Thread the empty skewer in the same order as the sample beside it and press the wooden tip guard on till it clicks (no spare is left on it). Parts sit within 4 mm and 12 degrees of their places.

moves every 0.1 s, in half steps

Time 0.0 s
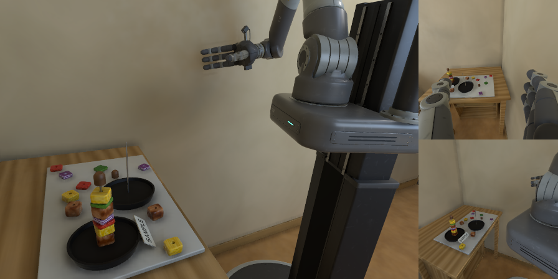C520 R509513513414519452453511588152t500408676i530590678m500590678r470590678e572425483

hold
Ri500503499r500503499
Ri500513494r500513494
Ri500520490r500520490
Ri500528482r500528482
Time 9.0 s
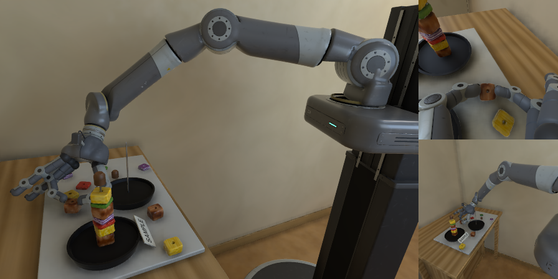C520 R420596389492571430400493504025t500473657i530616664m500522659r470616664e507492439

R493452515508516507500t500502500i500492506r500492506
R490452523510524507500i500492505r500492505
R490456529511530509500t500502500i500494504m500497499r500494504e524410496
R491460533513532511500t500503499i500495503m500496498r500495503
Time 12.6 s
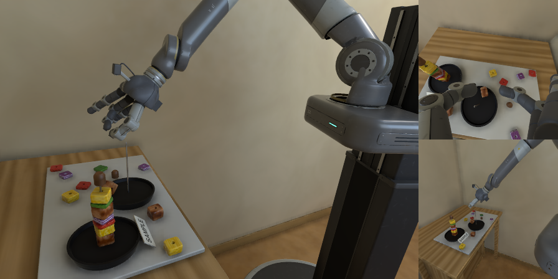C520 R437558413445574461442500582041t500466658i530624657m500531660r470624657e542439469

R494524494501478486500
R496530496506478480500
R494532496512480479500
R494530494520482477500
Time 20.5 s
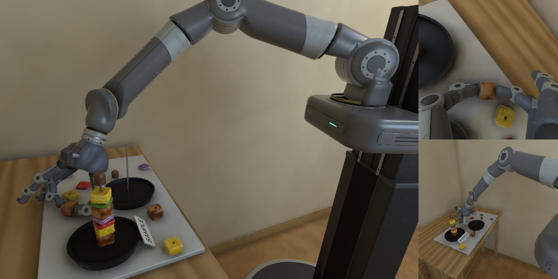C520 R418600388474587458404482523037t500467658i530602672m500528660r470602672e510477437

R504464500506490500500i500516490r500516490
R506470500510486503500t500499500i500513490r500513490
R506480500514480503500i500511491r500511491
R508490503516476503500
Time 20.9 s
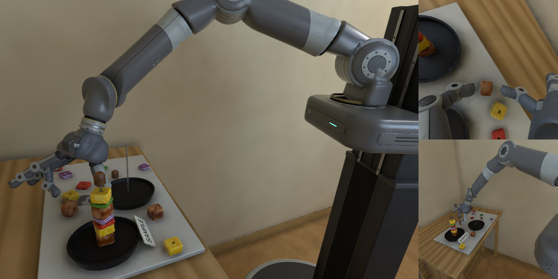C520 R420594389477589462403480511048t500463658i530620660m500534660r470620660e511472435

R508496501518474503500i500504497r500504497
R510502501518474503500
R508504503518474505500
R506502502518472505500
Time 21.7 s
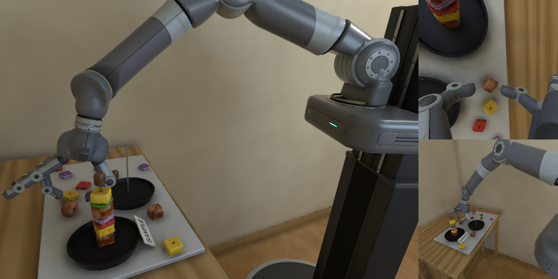C520 R422594389482596477409475466047t500463658i530624657m500534660r470625657e512469426

R500496504517474507500
R500494502517474507500
R500496500515474507500
R498496502515474507500
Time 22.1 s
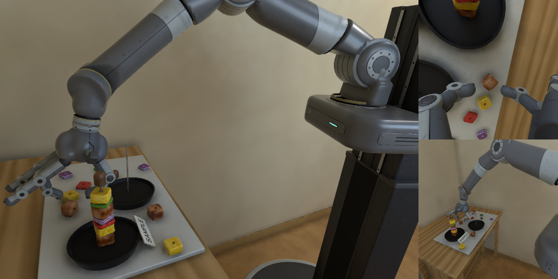C520 R422593390481597486420476445047t500463658i530624657m500534660r470625657e513468422

R498496500515474507500
R498496498515474507500
R496498500515472507500
R496496500515472507500
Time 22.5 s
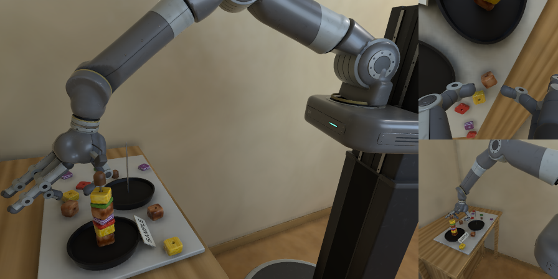C520 R421592390477597493435479427047t500463658i530624657m500534660r470625657e514467418

R496494498515472507500
R496492496515472509500
R494492496515472509500
R492494497515472509500
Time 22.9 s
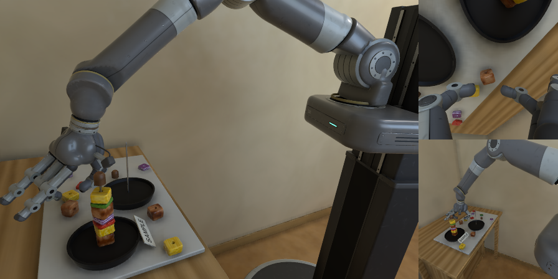C520 R420591390472596498454485413047t500463658i530624657m500534660r470625657e515465415

R494496498513472509500
R494498496511474509500
R496502498510478507500
R498508498508484505500
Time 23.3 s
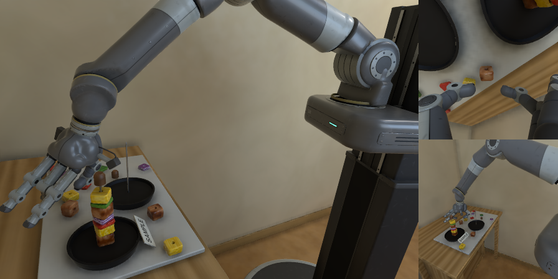C520 R419590389467594501473491404047t500463658i530624657m500534660r470625657e516464413

R498508500506492504500
R498504500
R500502498
R500500500500500500500
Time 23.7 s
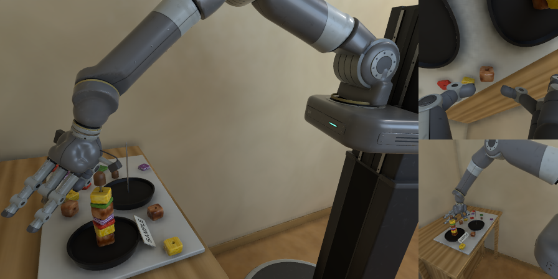C520 R419592389465594502476493403047t500463658i530624657m500534660r470625657e516465411

hold
hold
hold
R496504502498504500500m500498499
R492508503498510498500t500503500i500498502m500495499r500498502
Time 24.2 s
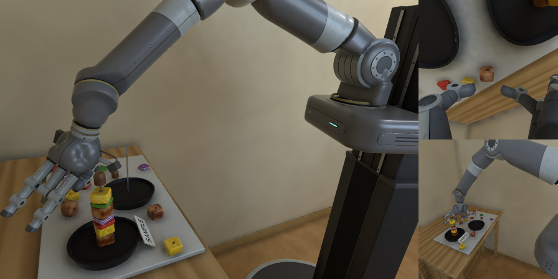C520 R418592389465594502474492404047t500463658i530624657m500534660r470625657e516465411

R490508505496520496500t500500501i500500499m500498500r500500499
R492504505494528496500t500502499i500499501m500496499r500499501
R493500508494532498500t500500499i500501499m500502501r500502498
R495498508494534498500i500504496r500504496
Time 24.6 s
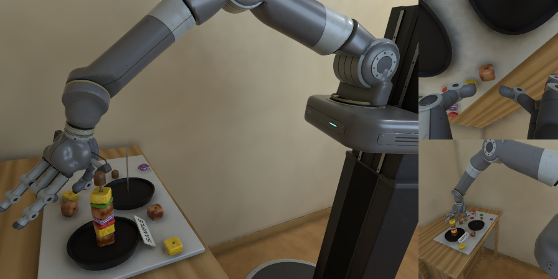C520 R416593391469595505454490412043t500465658i530622659m500531660r470622659e515469409

R496496506494536498500i500503497r500503497
R498496504494536498500i500503497m500501500r500503497
R500496504492536497500t500500501
R500496504492534497500
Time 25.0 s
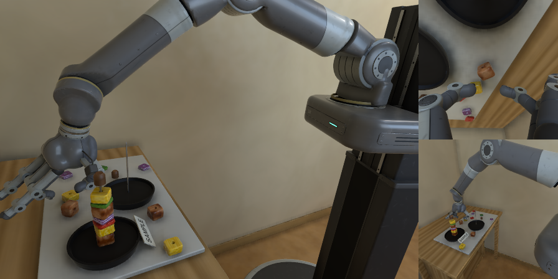C520 R416592392472596508431486429045t500465658i530622659m500533660r470622659e515471406

R498496504494534498500
R500498502494534498500
R500496500494536500500
R502496502494536500500
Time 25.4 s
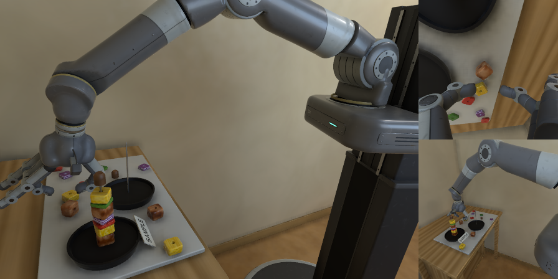C520 R416591392476596511414484451045t500465658i530622659m500533660r470622659e514473404

R502496500494534500500
R502498500494534500500
R500498500494536502500
R500496500494536502500
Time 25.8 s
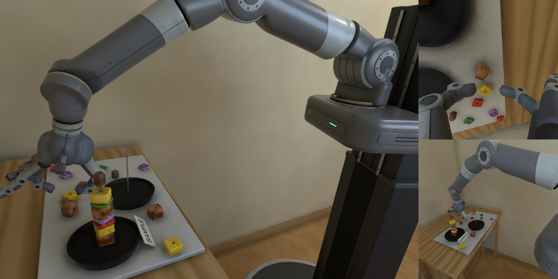C520 R416591392479597512404482477045t500465658i530622659m500533660r470622659e515474401

R502496496494534500500
R502498496494536500500
R502500498496536502500
R502500498496534502500
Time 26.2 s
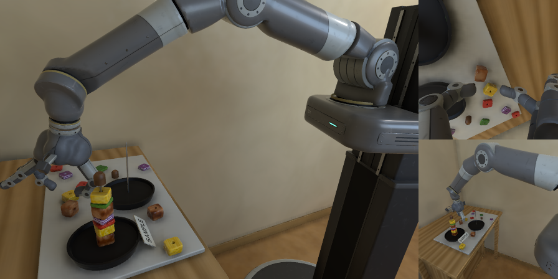C520 R417591392482597514402481504045t500465658i530622659m500533660r470622659e515476399

R502498496496534502500
R502498498496536502500
R502500496494536502500
R500498498496534502500
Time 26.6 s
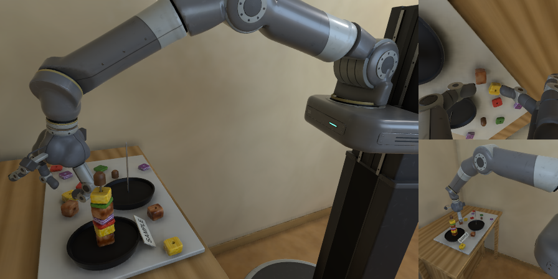C520 R417590391485598514407481532045t500465658i530622659m500533660r470622659e515478397

R502500498496534502500
R502502498496536502500
R502500498496536502500
R502500498496534504500
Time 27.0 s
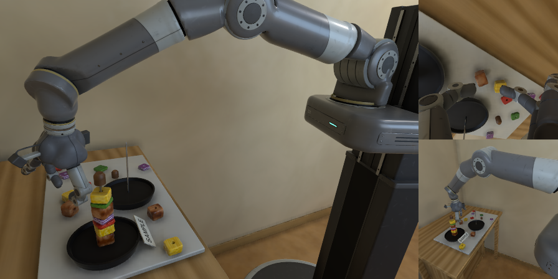C520 R417590391487598515420481556045t500465658i530622659m500533660r470622659e515481395

R502500498498534504500
R502500498498536504500
R500502498496536504500
R502502500496534504500
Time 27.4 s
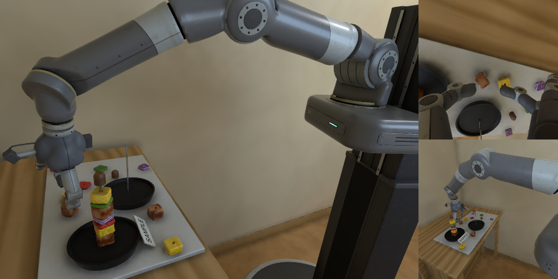C520 R418591390489598516439480577045t500465658i530622659m500533660r470622659e515483393

R502500500498534504500
R502500498498536504500
R502502498498536504500
R502502500498534504500
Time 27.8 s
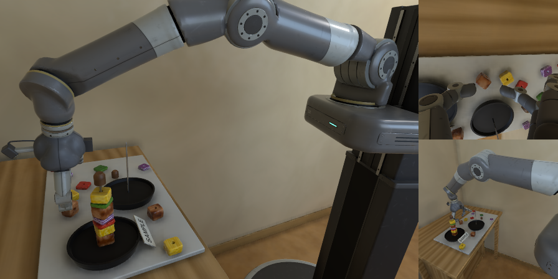C520 R418591390490598517463481591045t500465658i530622659m500533660r470622659e515485392

R502502500498534504500
R504502498498536504500
R502502500500534504500
R502502500500532504500
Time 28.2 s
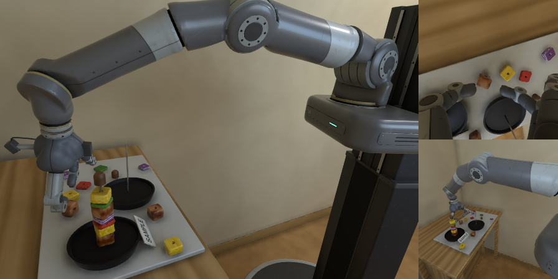C520 R419591390492598518489481597045t500465658i530622659m500533660r470622659e516487390

R502506500500526504500
R502506500500520502500
R502504500500512500500
R500502500
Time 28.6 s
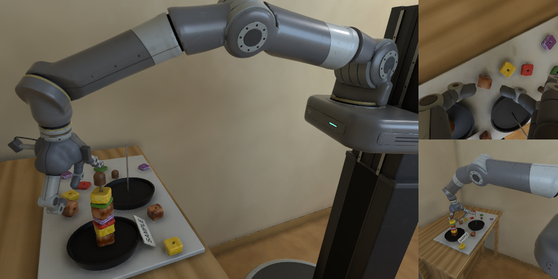C520 R419592390493598519502481598045t500465658i530622659m500533660r470622659e516489390

hold
R500500500500500500500
hold
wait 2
R500512500500502500500
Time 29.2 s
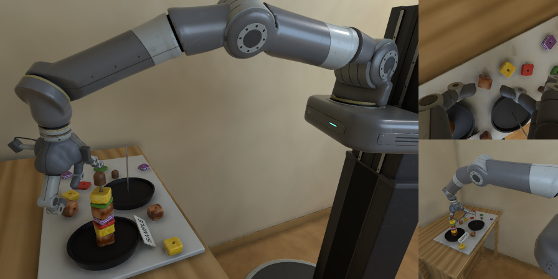C520 R419593390493598519502481598045t500465658i530622659m500533660r470622659e515489390

R500526500
R500542502500502500500
R498546500
R500534500
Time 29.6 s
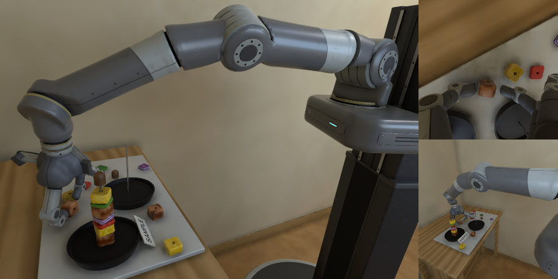C520 R419602390494598519503481598045t500465658i530622659m500533660r470622659e514496390

R500514500
hold
hold
hold
Rt500502500i500503498m500496500r500503497
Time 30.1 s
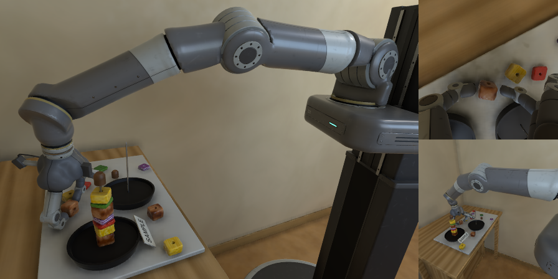C520 R419602390493598519503481598045t500465658i530622659m500533660r470622659e514497390

Rt500510500m500488500
Rm500488500
Rt500509500m500493500r500503497
Rt500501499i500499501m500499499r500502498
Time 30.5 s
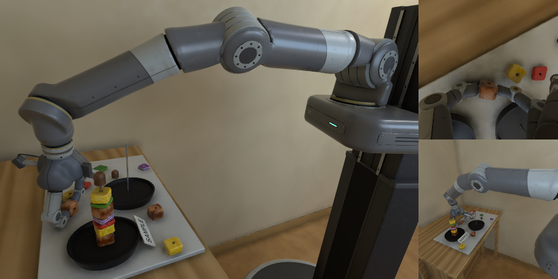C520 R419602390493598519503481598030t500471659i530624657m500525661r470621660e514497390

Rt500502498i500494505m500496497r500499501
R500498502t500503497i500493506m500493496r500495504
R498486506500500502500i500492506r500492506
R495472514500498504500t500505498i500492506m500492497r500492506
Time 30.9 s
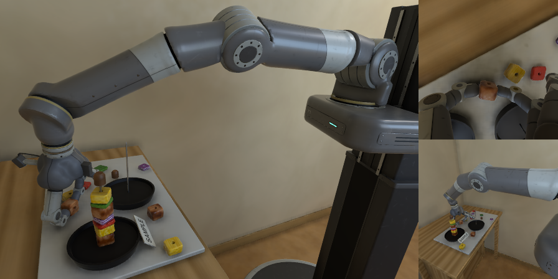C520 R419601390493598519504481598029t500472658i530618662m500524659r470616664e514495390

R487464535501494510500i500492506r500492506
R480462557503492516500t500505498i500492505r500492505
R474470572502488520500i500492505r500494504
R474478580502486524500i500492505r500497502
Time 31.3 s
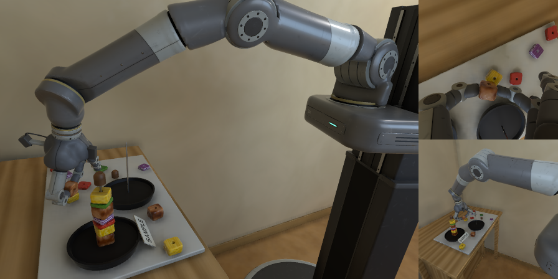C520 R415594402481596519499480598028t500472658i530608669m500524659r470606671e516483392

R477486587504486526500i500492505r500496502
R482492585504486528500i500492505r500497501
R488498583504484532500i500493504r500498501
R498502584501482534500r500497502
